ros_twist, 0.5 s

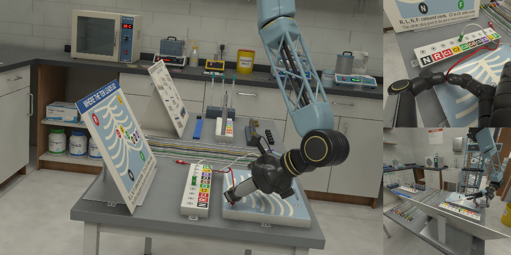R 609 30 862, 54 -57 -62, -67 -74 10, 2, tips 0 -16 159, 30 119 162, 0 10 158, -30 116 164. Camera 909 1137 1298, -15 -96 -24, -99 13 9

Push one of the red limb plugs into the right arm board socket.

twist: {linear: {x: -0.002, y: 0.004, z: -0.005}, angular: {x: 0.00, y: 0.00, z: 0.00}}
gripper: {position: 0.000}
thumb: {thumb_x: 0.000, thumb_y: 0.005, thumb_z: -0.002}
index: {index_x: 0.000, index_y: -0.005, index_z: 0.004}
middle: {middle_x: 0.000, middle_y: -0.007, middle_z: -0.003}
ring: {ring_x: 0.000, ring_y: -0.004, ring_z: 0.004}
